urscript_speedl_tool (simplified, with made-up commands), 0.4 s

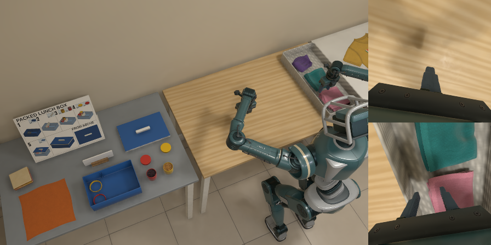R 868 1712 1311, -1 100 0, 92 0 40, 51. L 338 1693 1107, 0 100 0, 91 0 40, 0. Base. Camera 2601, -1 85 53, 100 1 0

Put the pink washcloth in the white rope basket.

right: speedl(in_tool([0.032, -0.003, 0.040, 0.00, 0.00, 0.00]), a=5)
right: rq_move(186)
left: speedl(in_tool([0.000, 0.000, 0.000, 0.00, 0.00, 0.00]), a=5)
left: rq_move(255)
set_base([0.000, 0.000, 0.000])
